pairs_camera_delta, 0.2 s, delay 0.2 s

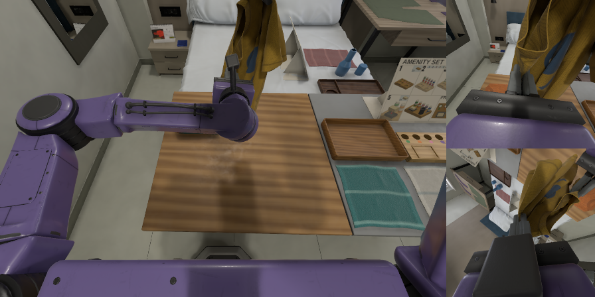R 87 -306 374, 46 1 89, -70 63 35, 3. L 20 -206 529, -3 -72 69, 99 6 10, 7. Base. Head 0 57. Camera 758, 0 -54 -84

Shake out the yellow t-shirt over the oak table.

R: position x=+16 y=+17 z=+5 rotation rx=+1.6 ry=-5.8 rz=-10.7 grip=+1 | L: position x=-22 y=+4 z=-11 rotation rx=-2.6 ry=-6.2 rz=+15.1 grip=+1 | base forward=+0 left=+0 turn_left=+0.0 | head pan=-0.1 tilt=-0.1
